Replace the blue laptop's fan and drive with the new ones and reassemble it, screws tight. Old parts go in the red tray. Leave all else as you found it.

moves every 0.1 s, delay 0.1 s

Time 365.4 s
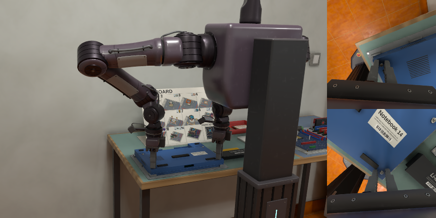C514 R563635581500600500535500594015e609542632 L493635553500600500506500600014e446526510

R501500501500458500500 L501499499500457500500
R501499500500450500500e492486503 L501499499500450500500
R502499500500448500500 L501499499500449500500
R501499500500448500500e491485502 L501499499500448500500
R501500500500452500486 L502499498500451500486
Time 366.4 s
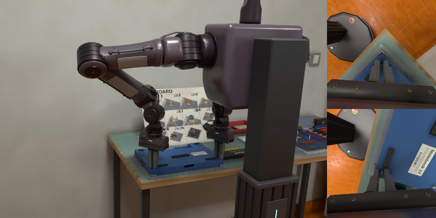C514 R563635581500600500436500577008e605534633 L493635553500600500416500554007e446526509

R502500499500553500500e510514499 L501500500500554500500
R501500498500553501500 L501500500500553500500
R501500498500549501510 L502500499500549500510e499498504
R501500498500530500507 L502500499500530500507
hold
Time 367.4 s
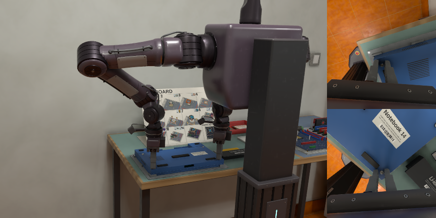C514 R563635581500600500521500598014e610542632 L493635553500600500492500600014e446526510

R501499500500448500500 L501500499500448500500
R501500500500448500500e490484502 L501499498500448500500
R501500500500451500486 L502499499500452500486
R501499500500469500500 L502499499500470500500
R501499499500493500500 L501499500500493500500
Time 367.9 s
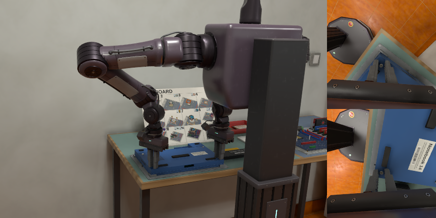C514 R563635582500600500432500573014e604534633 L494635553500600500413500550014e446526509

R501499499500521501500 L501499500500520500500
R502500499500543501500e509511500 L501500500500542500500e500497505
R502500499500551500500 L501500500500552501500
R502500499500552500500 L501500500500553501500
R502500498500553500500 L502500500500553500500
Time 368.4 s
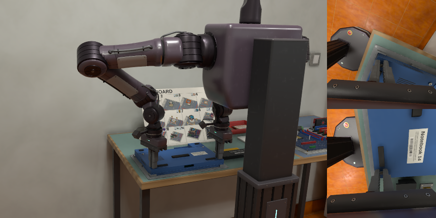C514 R563635581500600500480500598007e608539633 L493635553500600500452500588007e446526510

R501500498500549500507e507512498 L502500499500549500510
R501500498500530500500 L502500499500530500507
hold
hold
R501500500500496500500 L501500499500496500500
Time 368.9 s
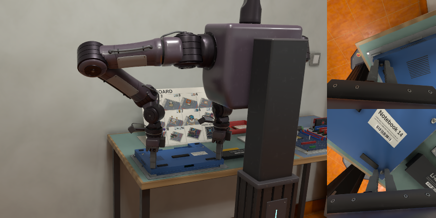C514 R563635581500600500536499593014e610543632 L493635553500600500507500600017e446526510

R501500500500477500500 L501499500500477500500
R501500500500458500500 L501499499500458500500
R501499500500450500500e492484504 L501499498500450500500
R501499500500448500500 L501499498500448500500
R501499501500448500500 L501499499500448500500
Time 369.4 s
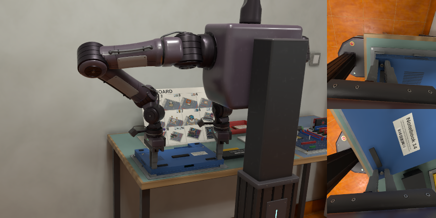C514 R563635581500600500484500599014e607539633 L493635553500600500455500589014e446526509

R501499500499452500486e492485502 L502500499500452500486e500499503
R501500500500469500500 L502500500500470500500
R501500500500492500500 L501499500500492500500
R501499499500521500500 L501499499500520500500
R501499499500543501500 L500499500500543500500
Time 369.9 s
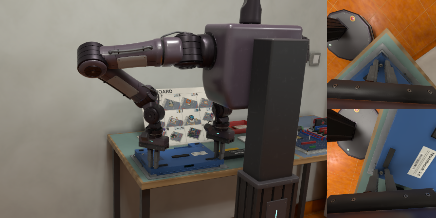C514 R563635582500600500426500568011e604533633 L494635553500600500410500544009e446526509

R501499498500551501500e510513499 L501499500500551500500
R501499498500553500500 L501499500501552501500
R501499498500553500500 L501499499501553500500
R501499498500549501510 L501499499500550500510
R501499499500530501506 L502499499500530500506
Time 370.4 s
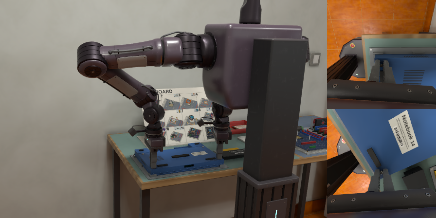C514 R563635581500600500510500599008e609541632 L493635553500600500481500598008e446526509

R501499499
hold
R501499499500496500500 L501499499500496501500
R501499500500477500500e494491502 L500500499500478501500e499498504
R501500500500458500500 L501500499500458500500
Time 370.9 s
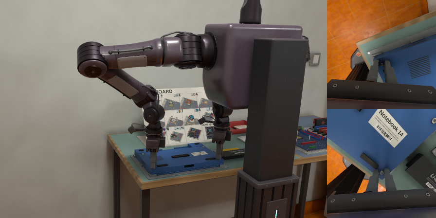C514 R563635581500600500534500594014e610543632 L493635553500600500505500600014e446526510

R501500500500450500500 L501499500500449500500
R501500500500448500500e491485502 L501499499500448500500
R501499500500448500500 L501499499500448500500
R501499500500451500486 L502500499500451500486
R501500500500469500500 L502500499500470500500
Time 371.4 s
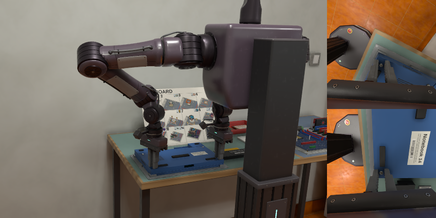C514 R563635581500600500439500579014e605534633 L493635553500600500418500557014e446526509

R501500500500489500500 L501499499500489500500
hold
hold
hold
hold
R502499499500523500500e503503500 L501499500500523500500
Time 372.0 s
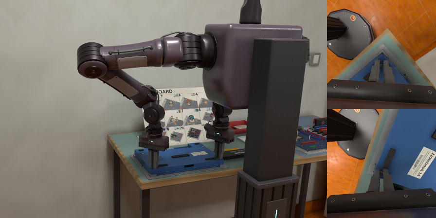C514 R563635581500600500425500566008e604534633 L494635553500600500409500541008e446526509

R502499499500545500500 L500499500500545501500
R502499499500552500500 L500499500500552501500
R502499499500553500500 L501499500500553500500
R502499498500553500500e508512498 L501499500500553500500e498498503
R501499498500549500510 L501499499501549500510
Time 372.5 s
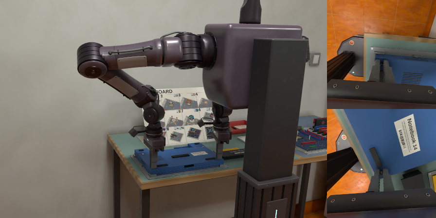C514 R563635581500600500501500600008e609540633 L493635553500600500471500596008e446526510

R501499498500529500506 L501499499500530500506
R501499498500509500500
hold
R501500499500496500500 L501499499500496500500
R501500500500477500500 L501499499501478500500
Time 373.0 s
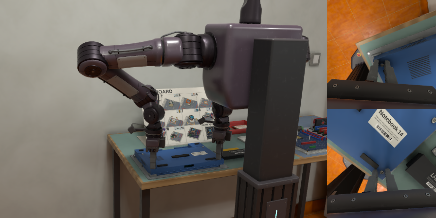C514 R563635581500600500535500594014e610543632 L493635553500600500506500600014e446526510

R501500501500458500500e494488503 L501499499500458500500
R501499500500450500500 L502499499500449500500
R501499500500448500500 L502500500500448500500
R501500501500448500500e491483502 L502500498500448500500e499500502
R501500500500451500486 L501499499500451500486
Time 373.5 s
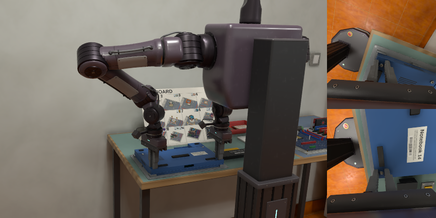C514 R563635581500600500455500589014e607538633 L493635553500600500431500572014e446526509

R501499500500470500500 L501499500500470500500
R501499499500493500500 L501499499500493500500
R502499499500520500500 L501499500500520500500
R502500499500542500500 L501499500500542500500
R502500499500551501500e510513499 L501499500500552500500
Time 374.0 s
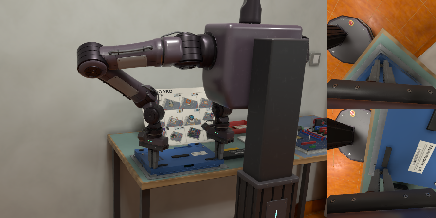C514 R563635581500600500443500582008e605535633 L493635553500600500421500562008e446526509

R502500499500553501500 L501499500500553500500e499498504
R501500498500553500500 L501499500500553500500
R501500498500549500510 L501499499500549500510
R501500498500530500507 L502499499501530500506
hold
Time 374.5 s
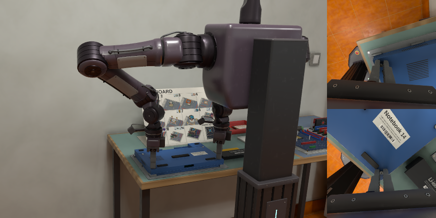C514 R563635581500600501533499595007e610542632 L493635553500600500504500600008e446526510

hold
R501500500500496500500 L501499499500495500500
R501499501500478500500 L501499500500477501500
R501499501500458500500e494486504 L501500499500458500500
R501500500499450500500 L501500499500450500500
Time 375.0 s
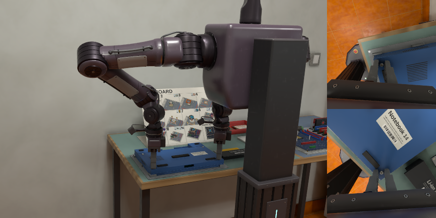C514 R563635581500600500513500599014e610542632 L494635553500600500483500599014e446526510

R501500499500448500500 L501499499500448500500
R501499500500448501500e490484502 L502499498500448500500e500498501
R501499500500452500486 L501499499500452500486
R501500500500470500500 L501499500500470500500
R501500500500492500500 L502500499500492500500
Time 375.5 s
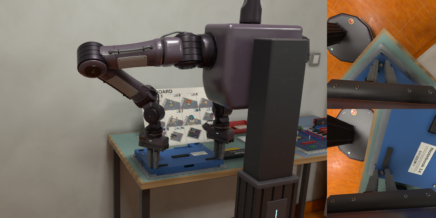C514 R563635581500600500428500570014e605534633 L493635553500600500411500546014e446526509

R502499499500520500500 L501499500500520500500
R501499499500543500500 L501499500500543500500
R501499499500551500500e509513499 L501499500500551500500
R501499498500553501500 L501499500500553500500
R501499498500553501500 L501499500500553500500
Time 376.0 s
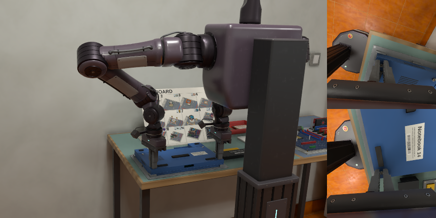C514 R563635581500600500480500598008e607538633 L493635553500600500452500588007e446526509

R501499498500549500510e507511498 L501499500500549500510e499498504
R501499498500530500506 L502499499500530500506
hold
hold
R501499499500496500500 L502499498500496500500
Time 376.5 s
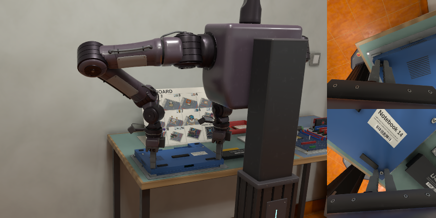C514 R563635581500600500536500593018e610543632 L493635553500600500507500600011e446526510

R501500500500477500500 L501499499501477501500
R502500501500458500500 L500499500500458500500
R501499501500450500500e493485504 L501499499500450500500
R501499500500448500500 L501500499500448500500
R501500500500448500500 L501500499500448500500
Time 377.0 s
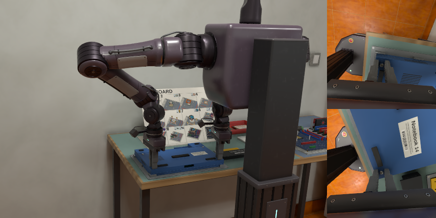C514 R563635581500600500473500596014e608539633 L494635553500600500446500584013e446526509

R501500500500452500486e491485502 L501499498500452500487e501499502
R501499500500470500500 L502499499500470500500
R501499500500492500500 L502499500500492500500
R501500499500520500500 L501499500500520500500
R501500499500543500500 L501500500500543500500
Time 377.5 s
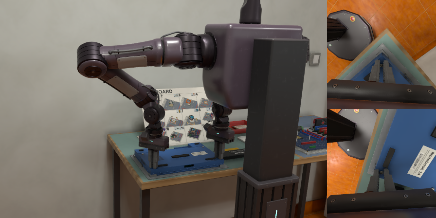C514 R563635581500600500430500571008e604533633 L494635553500600500412500547007e446526509

R501500499500552501500e511514499 L501500500500552500500
R501500498500553501500 L501500500500553500500
R501500498500553500500 L501500500500554500500
R501500498500549500510e508513498 L502500499500550500510
R501500499500530500507 L501500499500530500507
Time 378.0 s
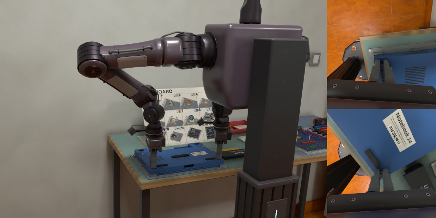C514 R563635581500600500519500598007e609541632 L493635553500600500490500599007e446526509

hold
R501500499 L501500498
R501500499500496501500 L501500498500497500500
R501499499500478501500 L501499499500478500500e500498503
R501499500500458500500 L501499500500458500500
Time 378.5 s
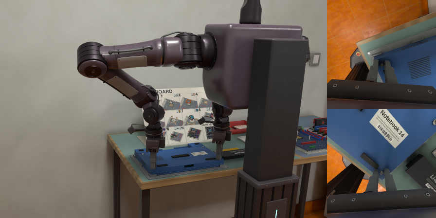C514 R563635581500600500529500596014e610543632 L493635553500600500500500600014e446526509

R501500501500449500500e492485503 L501499500500450501500
R501500500500448500500 L501500498500448501500
R501499500500448500500 L502499499500448500500
R501499500500452500486e490485501 L502499499500451500486
R501499500500470500500 L501499500500469500500
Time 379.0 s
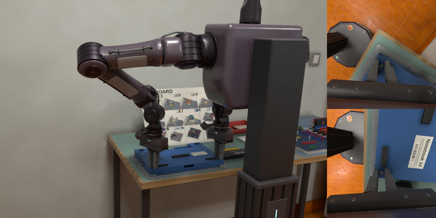C514 R563635581500600500438500579014e606536633 L493635553500600500418500557014e446526509

R501500500500489500500 L501499499500489500500
hold
hold
hold
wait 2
R501500499500519500500
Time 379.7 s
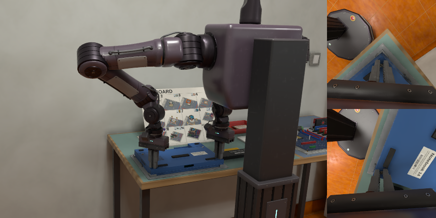C514 R563635581500600500425500566008e604533633 L494635553500600500409500541007e446526509

R502500499500538500500
R502500499500545500500
R502500499500545500500e507511498
R501500498500544500500
R501500498500542500500
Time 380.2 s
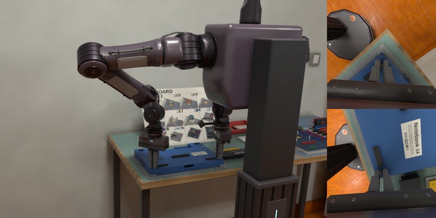C514 R563635581500600500486500599008e608539633 L494635553500600500409500541007e446526509

R501500499500526500500
R501500499500509500500
hold
hold
L501500500500499500510
L501500500500499500507
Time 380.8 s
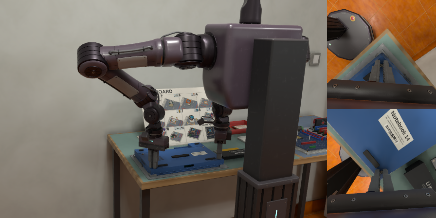C514 R563635581500600500518500598007e610542632 L493635553500600500409500541007e446526509

hold
hold
hold
L501499499500500500483
L502499499500499500500
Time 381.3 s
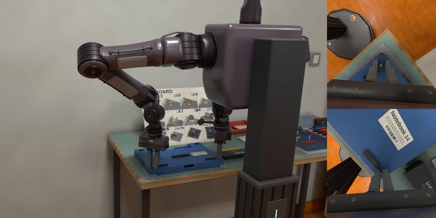C514 R563635581500600500518500598007e610542632 L493635553500600500409500541014e446526509

L501499499
hold
hold
hold
L501499499500503500500
L501499499500522500500
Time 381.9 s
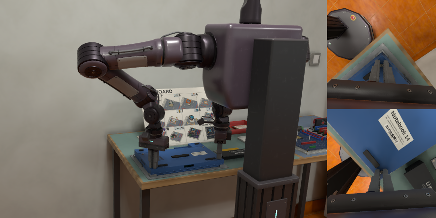C514 R563635581500600500518500598007e610542632 L494635553500600500409500540008e446526509

L501499499500543500500
L501499500501552500500e500497503
L501499500501550500500
L502499499500531500500
L502499499500511500500
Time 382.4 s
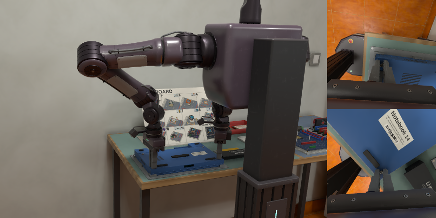C514 R563635581500600500518500598007e610542632 L493635553500600500462500592008e446526509

hold
hold
R501500499500500501510 L502499498500500500510
R501500499500500501507 L502499498500500500506
hold
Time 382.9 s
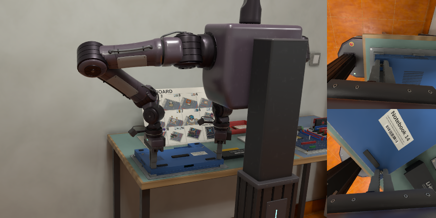C514 R563635581500600500517500598007e610542632 L493635553500600501466499594008e446526510

hold
hold
hold
R501498500 L501498500
R501492500e494487503 L500491500
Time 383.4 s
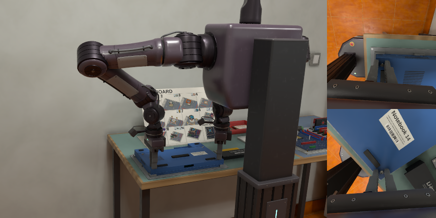C514 R563635581500600500517500598014e610542632 L493635553500600500466500594014e446526509

R502485501500500500540e492477505 L498484501
R508481506500496500540e503476506 L488481506
R515481513500492500540 L476482513
R523488520500488500540 L467488518499499500500
R528496526500485500540 L462496521499498500500
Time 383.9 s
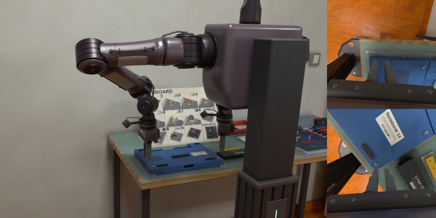C514 R567627585500600500509500600019e612532635 L485627557501600500466500594014e447523504

R530500529500484500540 L459499523
R529500528500484500534 L459499523500499501500
R529500527500484500500e541483496 L461499521
R529500527500484500500e540484493 L465499517501499500500
R528499526500485500500 L475499513501499500500
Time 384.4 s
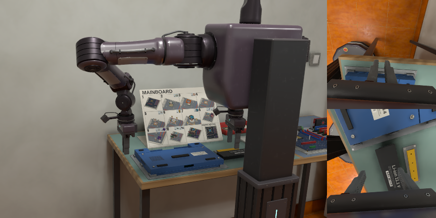C514 R582626602500600500479500598074e636524636 L462627568500600500464501593014e447522505

R525500522500487500500 L485499508500499501500
R516504514501491500500 L494499504
R508508506 L499499501
R502505501500499500500
R501501500
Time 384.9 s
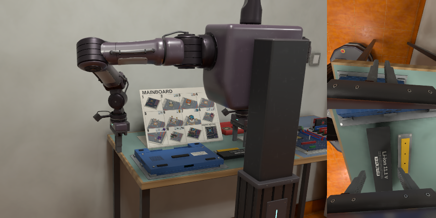C514 R591629611500600500463500593074e651521633 L456627571500600500463500593014e446522507

hold
hold
R501505499
R501511499
R501516499
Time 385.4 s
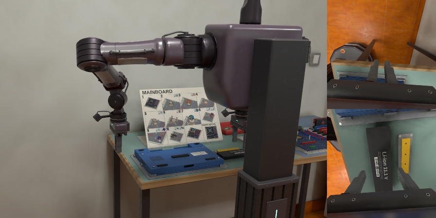C514 R591630611500600500463500593074e651521633 L456627571500600500463500593014e446522507

R501518500e499517498
R501516499e502516498
R502512499e500509499
R501507499e498504500
R501503500e498502500
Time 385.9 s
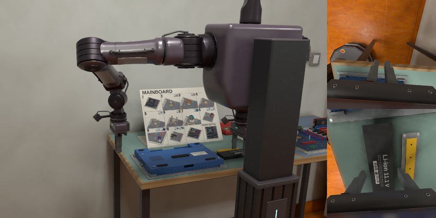C514 R591639611500600500463500593074e650528632 L456627571500600500463500593014e446522507

R500501500e499502500
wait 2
R502499499500500500460
R502500499500500500460
R501500499500500500460
hold
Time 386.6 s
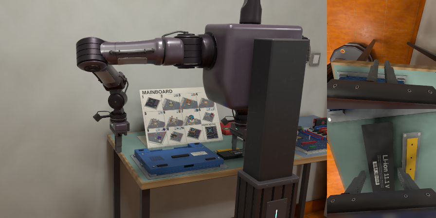C514 R591639611500600500463500593074e650529632 L456627571500600500463500593014e446522507

R500499500500500500460
R501499500500500500490
R501499500500500500490
R501499499500500500490
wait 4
R501490500
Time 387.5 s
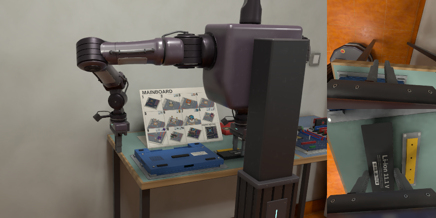C514 R591639611500600500463500593057e650529632 L456627571500600500463500593014e446522507

R499480500
R489471500
R477467499
R462477499
R452491500e447499512
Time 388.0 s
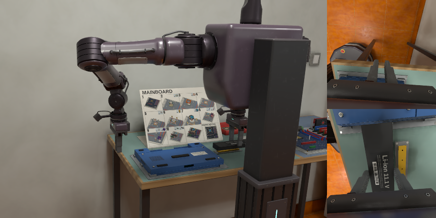C514 R584627611500600500463500593057e647524634 L456626571500600500463500593014e446522507

R448498500e445503509
R447499500e448505504
R449499499e450505500
R449498500501500501500e451505496
R449498500e453504493
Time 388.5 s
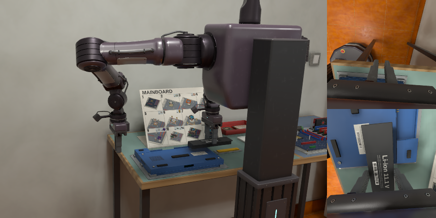C514 R554626610501600500463501593057e618526637 L456627571500600500463500593014e446522507

R449498500e454502490
R449498500
R449498500
R452498500
R456498500
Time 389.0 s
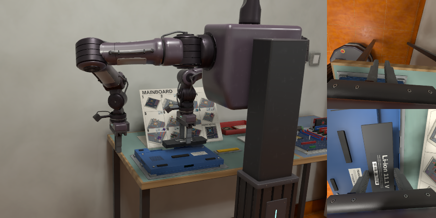C514 R525626609501600500463500593057e592528629 L456627571500600500463500593014e446522507

R468498500
R480498500
R492498500
hold
hold
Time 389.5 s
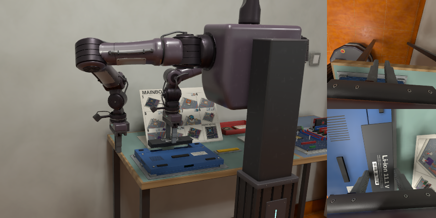C514 R511626609500600500462500593057e579529621 L456627571500600500463500593014e446522507

hold
R501505499
R501512499
R502513499
R502511499
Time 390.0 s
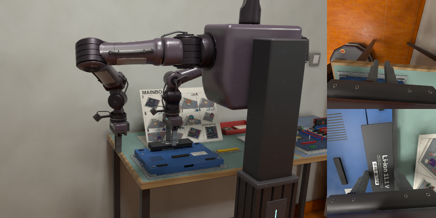C514 R511630609500600500463500593057e578531620 L456627571500600500463500593014e446522507

R502508499
R502505500
R502505500
R502505499
R502505499
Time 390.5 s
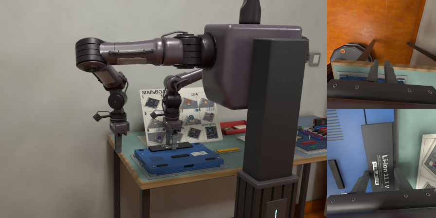C514 R511634609500600500462500593057e578533619 L456627571500600500463500593014e446522507

R502507499
R502508499
R502509500
hold
hold
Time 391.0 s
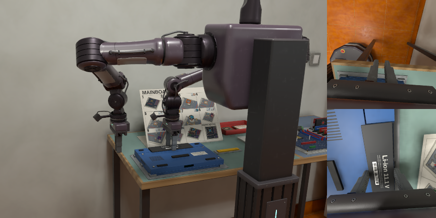C514 R512635609500600500463500593057e578534619 L456627571500600500463500593014e446522507

hold
R502503500500500500517
R502500499e498497499
hold
R502499499
R502499498
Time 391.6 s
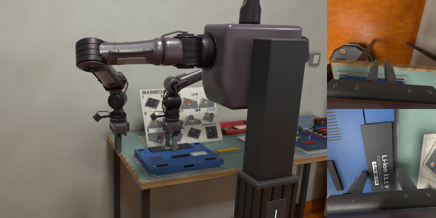C514 R511635609500600500463500593074e578533619 L456627572500600500463500593014e446522507

R502498499 L501499499500500500540
R501491499 L501500499500500500540
R501482500 L501500499500500500540
R502470500 L501500500500500500540
R502460500 L501499500500500500540
